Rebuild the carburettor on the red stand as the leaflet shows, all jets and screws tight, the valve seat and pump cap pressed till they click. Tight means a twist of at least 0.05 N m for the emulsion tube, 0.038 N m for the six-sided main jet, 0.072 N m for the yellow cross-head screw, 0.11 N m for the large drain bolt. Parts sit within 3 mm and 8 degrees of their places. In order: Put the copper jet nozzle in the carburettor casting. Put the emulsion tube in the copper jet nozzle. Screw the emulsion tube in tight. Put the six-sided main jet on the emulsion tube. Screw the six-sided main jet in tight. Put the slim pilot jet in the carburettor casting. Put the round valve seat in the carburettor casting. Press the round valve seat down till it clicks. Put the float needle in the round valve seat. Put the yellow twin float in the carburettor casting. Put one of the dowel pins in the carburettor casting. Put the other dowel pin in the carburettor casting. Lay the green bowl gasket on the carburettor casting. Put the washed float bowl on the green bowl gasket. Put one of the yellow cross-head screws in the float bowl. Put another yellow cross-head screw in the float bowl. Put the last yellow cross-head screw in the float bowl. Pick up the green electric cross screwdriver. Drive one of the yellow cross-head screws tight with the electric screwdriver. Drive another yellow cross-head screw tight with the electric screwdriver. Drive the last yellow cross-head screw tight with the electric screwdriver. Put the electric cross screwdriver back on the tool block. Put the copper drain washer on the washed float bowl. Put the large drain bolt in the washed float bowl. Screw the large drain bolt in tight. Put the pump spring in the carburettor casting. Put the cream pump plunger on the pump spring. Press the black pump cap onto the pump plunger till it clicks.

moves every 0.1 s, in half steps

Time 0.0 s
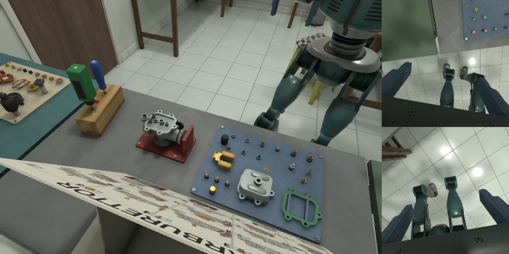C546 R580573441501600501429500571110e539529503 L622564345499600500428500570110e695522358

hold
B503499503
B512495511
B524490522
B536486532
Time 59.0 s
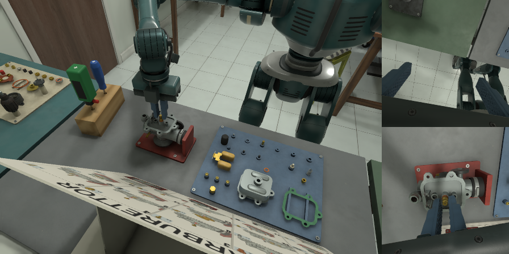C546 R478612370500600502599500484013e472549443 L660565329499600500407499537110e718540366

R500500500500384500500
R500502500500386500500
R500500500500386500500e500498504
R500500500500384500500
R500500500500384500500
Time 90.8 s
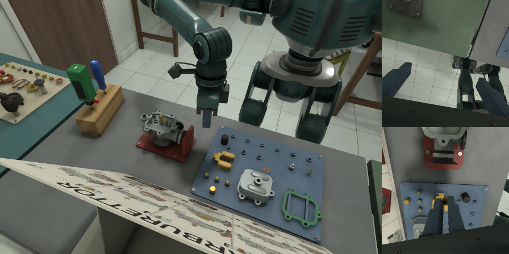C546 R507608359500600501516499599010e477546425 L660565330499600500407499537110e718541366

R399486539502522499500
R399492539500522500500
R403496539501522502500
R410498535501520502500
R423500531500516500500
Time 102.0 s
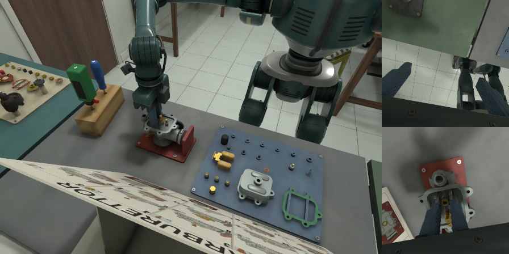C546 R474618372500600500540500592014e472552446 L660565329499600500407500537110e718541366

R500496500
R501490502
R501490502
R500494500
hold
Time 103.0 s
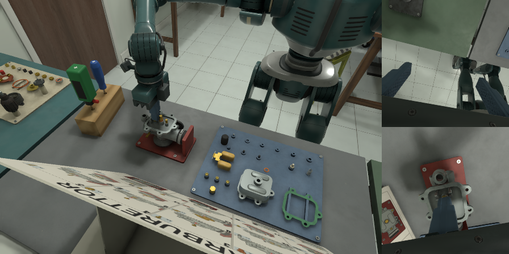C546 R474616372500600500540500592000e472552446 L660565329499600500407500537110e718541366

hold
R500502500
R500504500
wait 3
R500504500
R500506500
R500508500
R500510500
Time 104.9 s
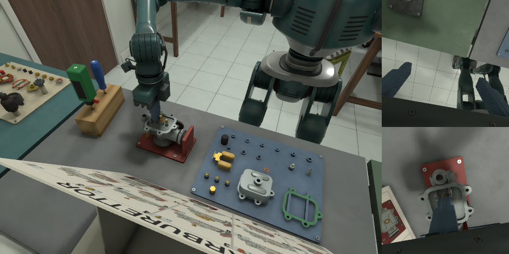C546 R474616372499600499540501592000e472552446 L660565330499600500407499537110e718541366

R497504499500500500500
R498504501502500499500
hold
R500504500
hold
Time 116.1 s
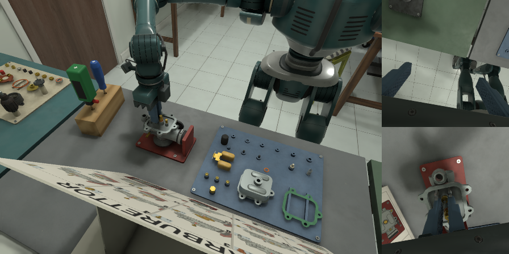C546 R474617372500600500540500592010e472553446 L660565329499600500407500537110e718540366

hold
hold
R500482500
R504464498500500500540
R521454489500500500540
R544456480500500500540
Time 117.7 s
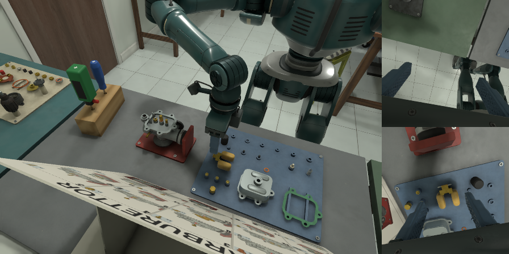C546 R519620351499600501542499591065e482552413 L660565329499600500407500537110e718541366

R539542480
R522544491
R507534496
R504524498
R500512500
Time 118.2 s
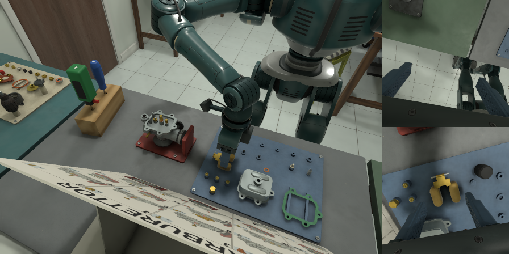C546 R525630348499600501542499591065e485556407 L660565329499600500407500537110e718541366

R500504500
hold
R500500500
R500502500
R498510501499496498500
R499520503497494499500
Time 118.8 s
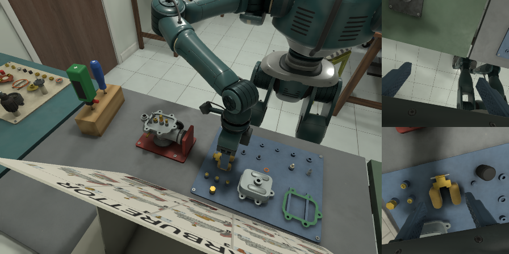C546 R525632348500600500540500592065e485557408 L660565329499600500407499537110e718541366

R499524503498494501500
R498524501
R500520500
R500516500
R500508500
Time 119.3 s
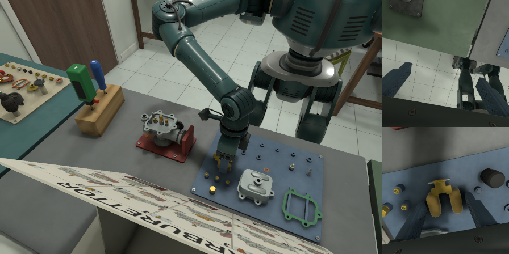C546 R525638348499600500538500592065e485560407 L660565329499600500407500537110e718541366

hold
hold
R500500500500500500497
R500500500500500500497
hold
R500500500500500500497
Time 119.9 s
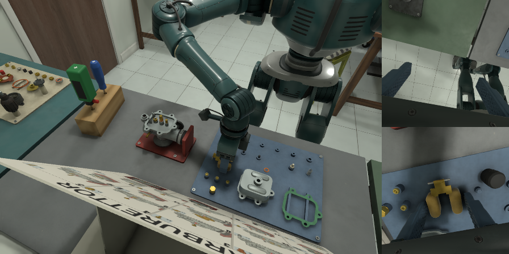C546 R525638348499600500538500592062e485560407 L660565329499600500407500537110e718541366

hold
R500500500500500500497
hold
R500498500500500500497
hold
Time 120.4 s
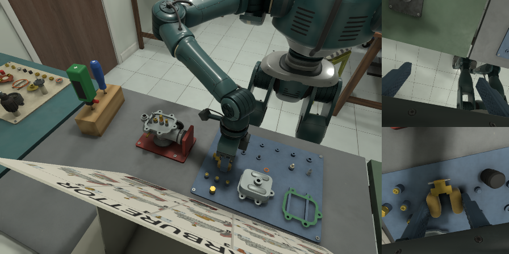C546 R525638348499600500538500592053e485560407 L660565329499600500407500537110e718541366

R500500500500500500497
hold
R500500500500500500497
hold
R500500500500500500497
R500500500500500500497
R500500500500500500497
R500500500500500500497
R500500500500500500497
R500500500500500500497
R500498500500500500497
R500484500500500500497
R497464499500500500497
R492438502
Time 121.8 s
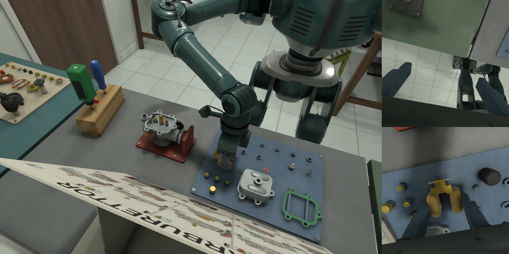C546 R525634348499600500538500592052e485558408 L660565329499600500407500537110e718541366

R486420507
R468416517e483456532
R448424527
R433434532502502499500
R426444536
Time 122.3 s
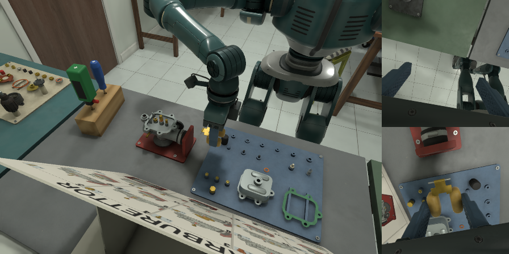C546 R514613353500600500539500592052e479549419 L660565329499600500407499537110e718540366

R422456536
R416468539
R413482541500502500500
R413492541
R420498537
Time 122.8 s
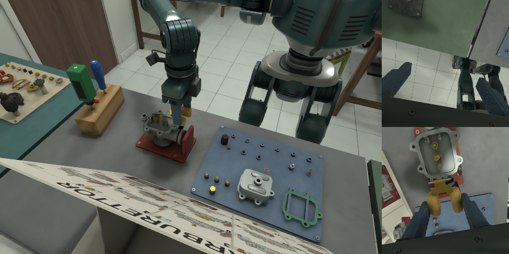C546 R491605364501600500540500592052e473548437 L660565329499600500407499537110e718540366

R435502531
R455512521
R471520513
R485522506
R495520503
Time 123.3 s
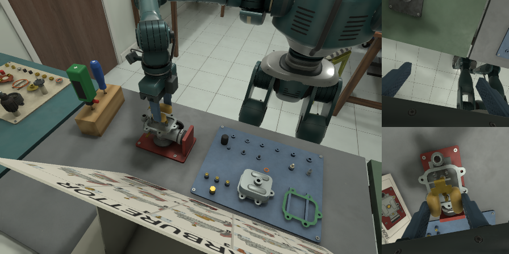C546 R480609369501600500540500592052e472551443 L660565329499600500407499537110e718540366

R501512502
hold
hold
hold
R499502498501502502500
R499506498
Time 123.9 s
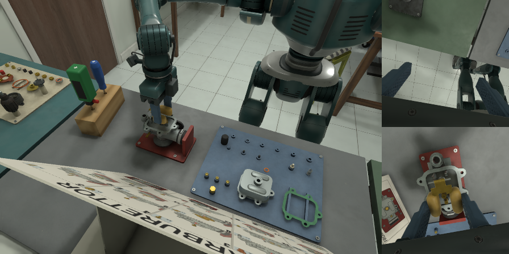C546 R480610369500600501540500592052e472551443 L660565329499600500407500537110e718540366

R499510498501500502500e501494497
R500512500501500502497
R500510500501500502497
R500512500500500500500
R500512500
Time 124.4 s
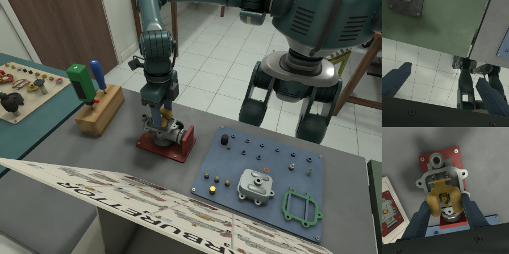C546 R479613369499600501540499591052e472551443 L660565329499600500407500537110e718540366

R500512500500500500497
R500510500500500500497
R500508500
R500506500
R500506500
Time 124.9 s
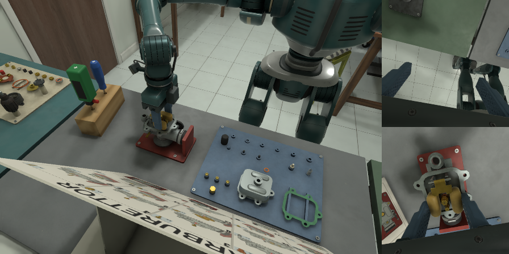C546 R479616369499600501540499591052e472552442 L660565329499600500407500537110e718540366

R500506500
R500506500
R500506500
R500506500
R500506500
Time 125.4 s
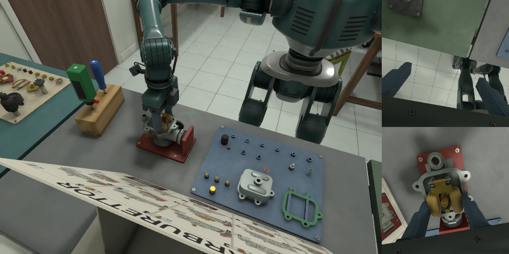C546 R479617369499600501540500591052e472552442 L660565329499600500407499537110e718540366

hold
hold
R500502500502500499510
R500502500502500499505
R500502500500500500500
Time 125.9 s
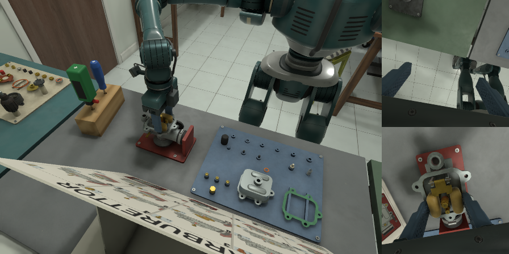C546 R479618369499600502540499591057e472552442 L660565329499600500407500537110e718541366

hold
hold
hold
R500482500
R504462500
R521448496
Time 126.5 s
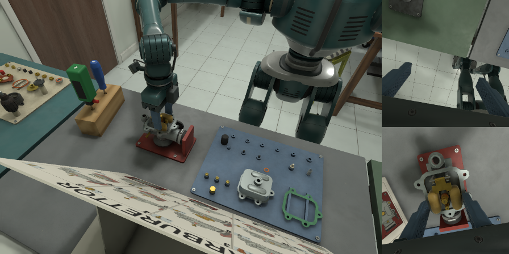C546 R480614369499600501540499591057e472551442 L660565329499600500407500537110e718540366

R542448490
R570470482
R592496477
R601512477e511492447
R600518475500500500497e514492443
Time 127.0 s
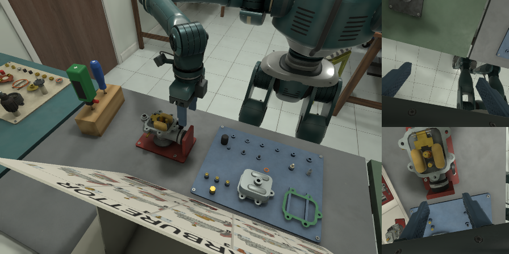C546 R500608364499600501540499591057e474548434 L660565329499600500407500537110e718541366

R598522476e519496436
R598526476499500498497
R596528477
R596530477499500498497
R596532477
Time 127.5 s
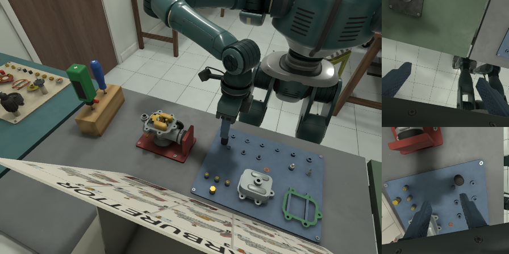C546 R527615358499600501541500591048e481549415 L660565329499600500407500537110e718541366

R594532476499498498497
R588532479
R576532481500500500497e542512442
R552536487e534510457
R530540493499500498497
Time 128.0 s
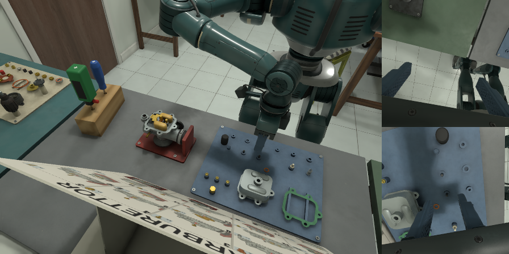C546 R548625353499600501540500592042e492553399 L660565329499600500407500537110e718540366

R512536498
R502524499500500500497
R500514500500500500500
R500504500500500500497
hold
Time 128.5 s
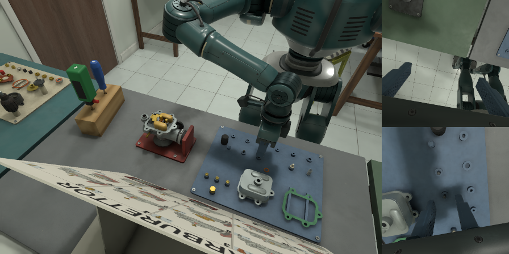C546 R550631353499600501540499592033e493556397 L660565329499600500407500537110e718541366

R500500500500500500497
hold
R500500500500500500497
hold
R500500500500500500497
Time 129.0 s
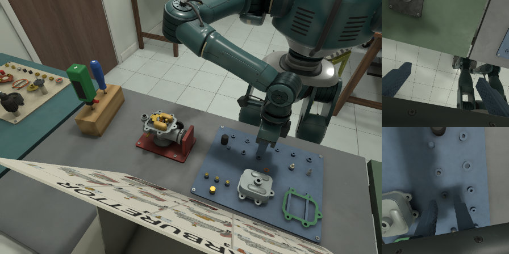C546 R550630353499600501540499592027e493556397 L660565329499600500407500537110e718541366

R500504500500500500487
R499516498
R501526497
R501526497
R499522498
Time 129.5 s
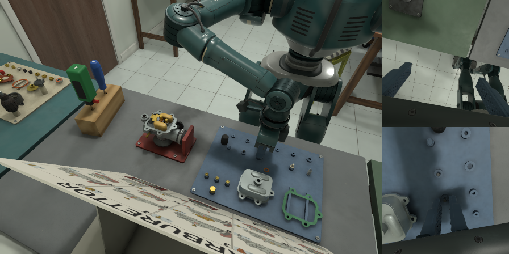C546 R550635352499600501540499592014e494559397 L660565329499600500407500537110e718541366

R499518498
R500514500
R500508500
hold
hold
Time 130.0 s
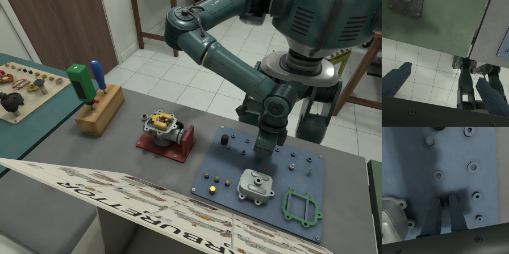C546 R550638352499600501540499592014e494560396 L660565329499600500407500537110e718541366

R500500500499500498486
hold
R500500500500500500500
hold
hold
hold
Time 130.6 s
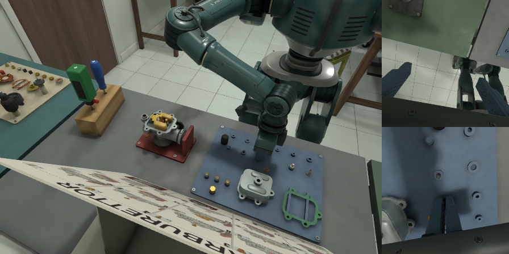C546 R550638352500600501540499592005e494561397 L660565329499600500407499537110e718541366

R500478500
R498456501
R488432506500508500500
R472420512500518500500
R446426521500538500500
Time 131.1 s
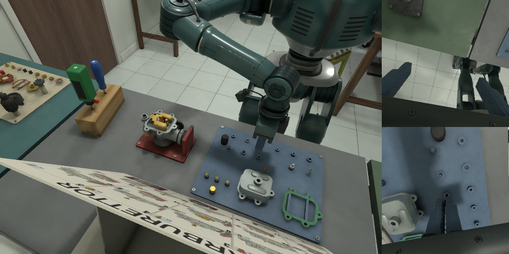C546 R547624353500600500546500589004e491554400 L660565329499600500407499537110e718541366

R423444531502556499500
R413454536502566499500e452476577
R409458538501568502500e456476581
R407460537501566502500e461480586
R405462538502566499500
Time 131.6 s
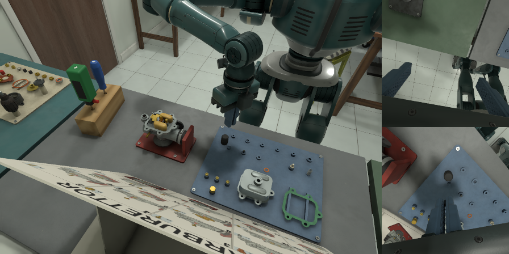C546 R523611363500600500588500548004e478547421 L660565329499600500407499537110e718541366

R405470538502566499500
R405478538501566502500
R403486539501566502500
R401494540500566500500
R412500534500558500500
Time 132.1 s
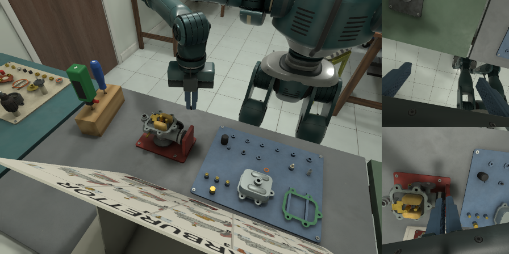C546 R497606373501600501599499486004e472549444 L660565329499600500407499537110e718541366

R427502529501548502500
R451512519501532502500
R472522510500518500500
R488530504
R498532501e500502500
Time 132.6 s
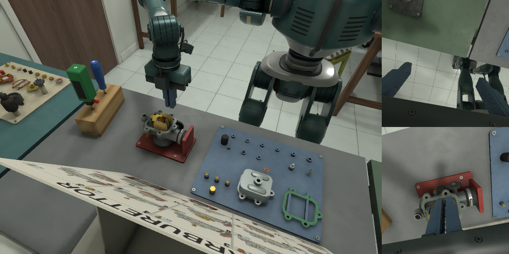C546 R485610378501600501592500460004e472551451 L660565329499600500407499537110e718541366

R500532500e500502496
R500524500e500502500
R502514499
hold
hold
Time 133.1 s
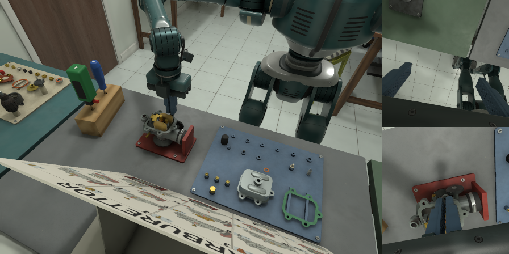C546 R485615378500600501592500460004e472551451 L660565329499600500407499537110e718541366

hold
hold
R500504500501500502500
R500506500
R500506500
R500506500
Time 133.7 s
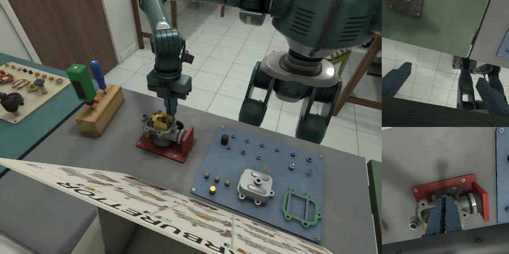C546 R485616378500600501592501460004e472552450 L660565329499600500407500537110e718541366

R500506500
R500506500
R500504500
R500504500
R500506500
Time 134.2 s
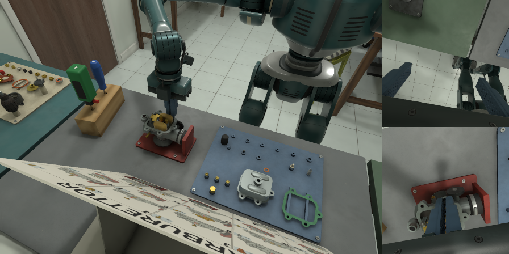C546 R485618378500600501592501460004e472552450 L660565329499600500407500537110e718541366

R500506500
hold
hold
R500500500500502500510
R500500500500502500505
hold
